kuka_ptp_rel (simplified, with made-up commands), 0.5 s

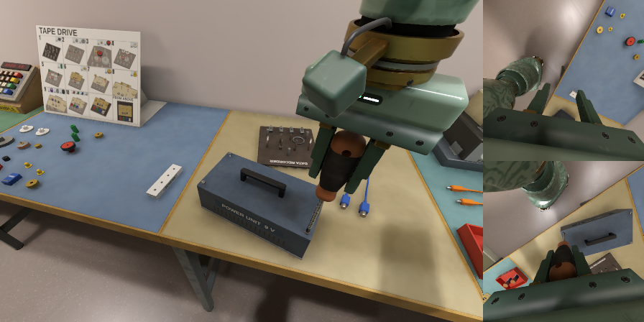R joints 143 35 -95 120 -88 109 -97, 375 -111 1072, 0 1 -100, 56 83 1, 33. L joints 148 64 -101 101 -127 152 -113, 439 362 1123, -1 -1 -100, 100 0 -1, 50. Torso joints 215. Base. Head 0 43. Camera 204 0 1253, 73 0 -68, 0 -100 0

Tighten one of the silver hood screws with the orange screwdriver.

R: PTP_REL {A1 0.33, A2 -0.41, A3 -0.56, A4 -0.48, A5 0.20, A6 -0.30, A7 57.82}
R: GRIP(0.0)
L: PTP_REL {A1 0.05, A2 0.02, A3 -0.03, A4 0.00, A5 -0.01, A6 0.03, A7 -0.04}
